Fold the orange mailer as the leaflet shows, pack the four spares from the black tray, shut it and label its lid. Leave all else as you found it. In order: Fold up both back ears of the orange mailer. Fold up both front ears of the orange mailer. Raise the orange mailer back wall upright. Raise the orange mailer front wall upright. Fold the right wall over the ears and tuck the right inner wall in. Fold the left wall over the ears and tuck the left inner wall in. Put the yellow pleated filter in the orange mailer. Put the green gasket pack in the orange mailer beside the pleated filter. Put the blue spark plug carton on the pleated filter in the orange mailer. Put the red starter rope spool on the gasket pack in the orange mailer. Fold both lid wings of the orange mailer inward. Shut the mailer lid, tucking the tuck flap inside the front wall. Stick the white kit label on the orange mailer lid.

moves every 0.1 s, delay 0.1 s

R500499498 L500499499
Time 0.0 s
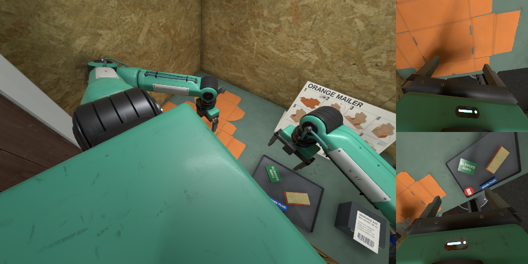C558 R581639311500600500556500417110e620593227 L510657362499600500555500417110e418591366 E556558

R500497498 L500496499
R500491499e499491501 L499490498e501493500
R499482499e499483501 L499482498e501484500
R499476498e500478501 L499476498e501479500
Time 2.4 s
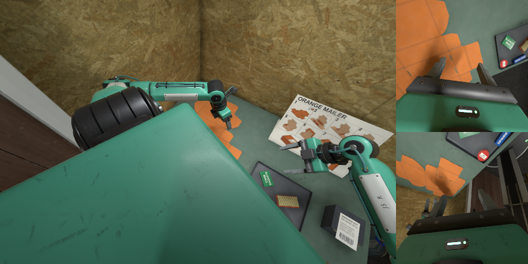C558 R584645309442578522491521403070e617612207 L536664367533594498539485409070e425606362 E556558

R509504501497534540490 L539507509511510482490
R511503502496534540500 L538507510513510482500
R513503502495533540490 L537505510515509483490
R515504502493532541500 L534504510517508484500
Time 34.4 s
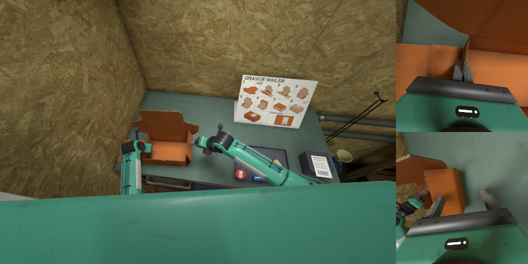C557 R501685347455582535586550493089e600642273 L427710360507586551599501486003e444655242 E497558

R499500500
hold
R491502501501500501500
R475506502503501504500
R465510502503501505500
R466513502502501505500
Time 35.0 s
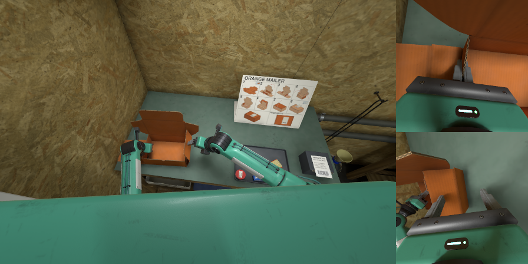C557 R497686348453580536585553494089e597644272 L427710360507586551599501486003e443655242 E497558

R471514502501500504495
R475515501500500503500
R479514501501500499484
R483512500502501492500
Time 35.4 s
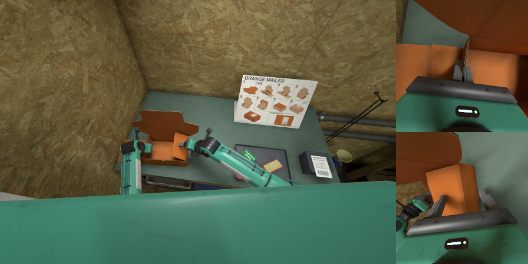C557 R484692349448576538581558494084e586647271 L427710360507586551599501486003e444655242 E497558

R490511500502502486493
R495511501503503483500e476502507
R499513502503502482492
R501514504503501481500
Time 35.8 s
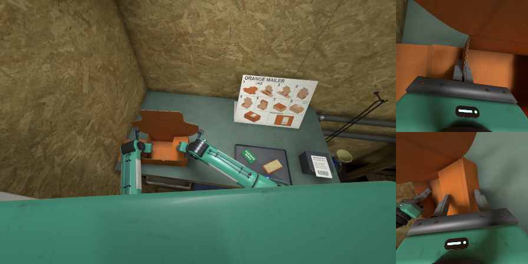C557 R479697349463583542590544493062e576649273 L428710360507586551599501486003e444655243 E497558

R500514506503501482490
R503514507503501483489
R503514506503501484490
R505513505501500484490
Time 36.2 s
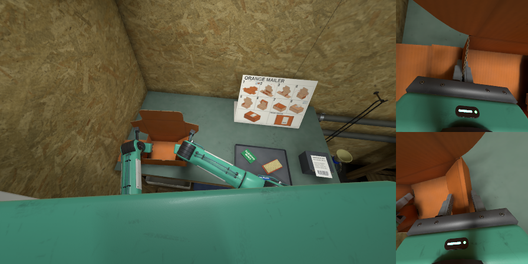C557 R481702351488588546598518493044e566649277 L427710361507586551599501486003e444655243 E497558

R506511504500500484474
R508509502499500483500
R507507501499500487490
R507506501499500493490e497498506
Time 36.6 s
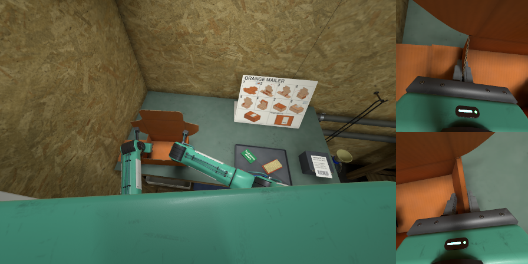C557 R483705352508588547600495493029e559647281 L427710361506586551599501486003e444655243 E497558

R507505501499501499490e505500503
R506504501499501503490e508501499
R505504501499501504490
R505503501499501501490
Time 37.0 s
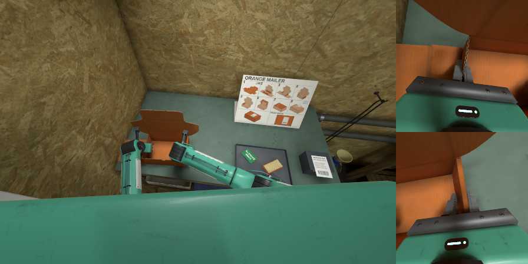C557 R484705352506588547600496493025e561647281 L428710361507586551599501485003e444655243 E497558

R505503501500501498490
R505503501500501498490
R504503501499501497490
R504503501499501497490
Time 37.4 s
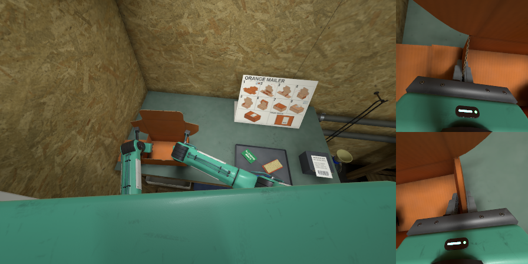C557 R484705352503588547600500493020e563648280 L428710360507586551599501485003e444655243 E497558

hold
R505504501499501494500
R505505501499501489500
R505504500
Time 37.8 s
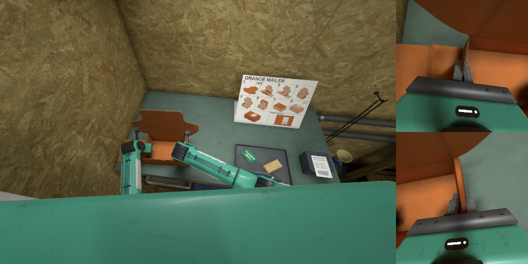C557 R484705352504588547600499493019e562647280 L428710360507586551599501486003e444655243 E497558

R504503501499501498490
R503502501500501502490
R503502501499501501491
R502502501499501498492
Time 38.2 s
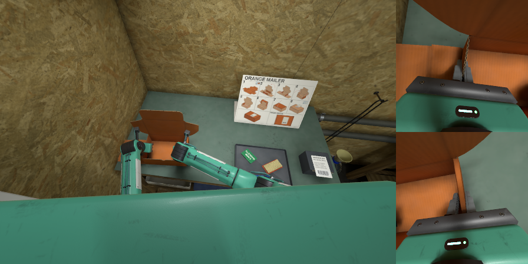C557 R484705352504588547600499493016e562648280 L427710360507586551599501486003e444655243 E497558

R502502501500501497492
R502502500500501497493
hold
hold
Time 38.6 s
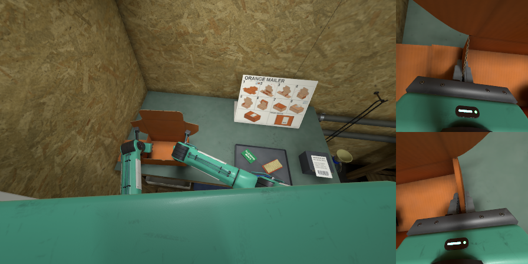C557 R484705352503588547600500493014e562648280 L427710360507586551599501486003e444655243 E497558

hold
hold
R502503500499501492500
R503504500499501489500
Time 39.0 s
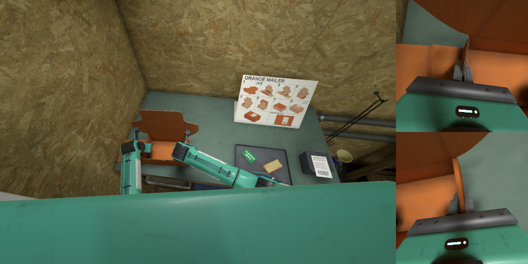C557 R484705352504588547600499493014e562648280 L427710360507586551599501486003e444655242 E497558

R502503501499501495493
R500502501500501503492
R499502501500500503494
R499501501500500500495
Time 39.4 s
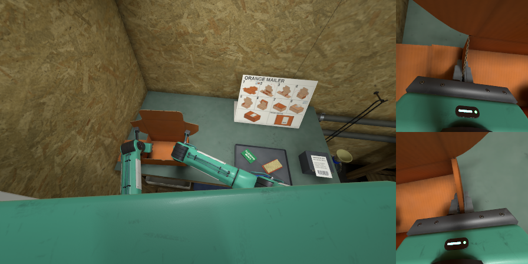C557 R485705352505588547600498493010e562648280 L427710361507586551599501486003e444655243 E497558

R499501500500501499495
R499501500500501498495
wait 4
R500504500
R500506500
R501510500
